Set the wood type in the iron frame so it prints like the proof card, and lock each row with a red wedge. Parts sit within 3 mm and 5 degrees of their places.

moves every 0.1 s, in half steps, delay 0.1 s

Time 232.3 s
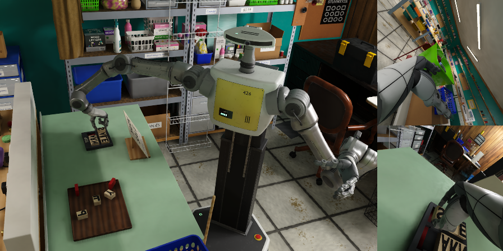C532 R389787690501600501593499537023t514523634i517576635m507549568r489547560e430683682 L624682476408488463467476591104t509510633i525388635m506387635r489387631e680753565

R505502492
R504504494
R504508499
R503508501
R503510501
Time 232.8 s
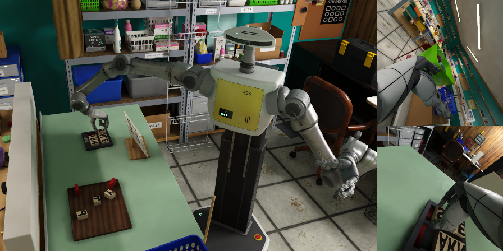C532 R390788689501600501593499537023t514523634i517576635m507549568r489547560e430684682 L624682476408488463467476591104t509510633i525388635m506387635r489387631e680753565

R502510499
R502506499
R503502501
hold
hold
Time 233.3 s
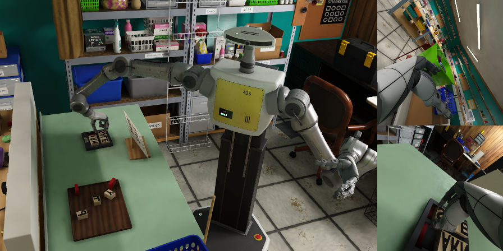C532 R390791689501600501593499537023t514523634i517576635m507549568r489547560e430686682 L624682476408488463467476591104t509510633i525388635m506387635r489387631e680753565

hold
Rt501507499i500493499
R502498499t500500499i500499500
Rt500499500i500501500
hold
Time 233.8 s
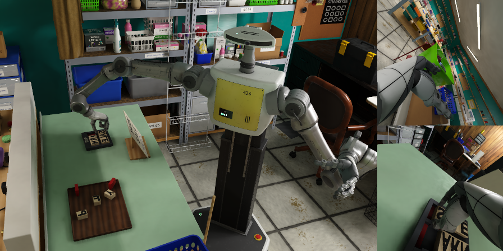C532 R390791689501600501593499537025t514521633i517577636m507549568r489547560e430686682 L624682476408488463467476591104t509510633i525388635m506387635r489387631e680753565

R503494501t500499500i500501500
R503486501i500501500
R502474499t499495500i500505500m500500501
R502464495i500506500m500499506r500498505
R502456478503492501500t500497501m500498508
